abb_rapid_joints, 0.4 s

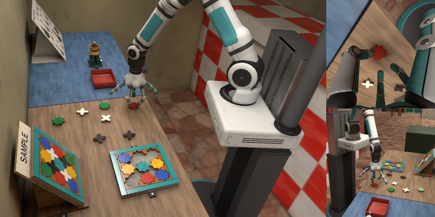R joints 30 33 117 1 30 -127, 461 -230 58, 0 1 -100, -11 99 1, 54, tips 0 -35 147, 113 -36 129, 20 28 146, -21 28 147, -111 -36 131. Torso joints 718. Base. Camera 463 877 814, -11 -80 -58, -99 6 10
MoveAbsJ [30.0,32.9,116.9,0.6,30.3,-127.0], vmax, fine, tool0;
g_MoveTo 53.5;
Set_thumb [0.0,-34.8,146.8];
Set_index [112.9,-36.5,128.9];
Set_middle [20.2,28.2,146.4];
Set_ring [-20.7,28.0,146.9];
Set_little [-111.3,-36.0,130.6];
Set_torso [718.1];
Set_base [0.0,0.0,0.0];

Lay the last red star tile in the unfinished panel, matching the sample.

MoveAbsJ [30.9,34.2,115.7,0.3,30.0,-126.0], vmax, fine, tool0;
g_MoveTo 53.1;
Set_thumb [0.0,-34.8,146.7];
Set_index [113.0,-36.4,128.8];
Set_middle [20.2,28.3,146.4];
Set_ring [-20.9,28.0,146.9];
Set_little [-113.6,-36.7,128.4];
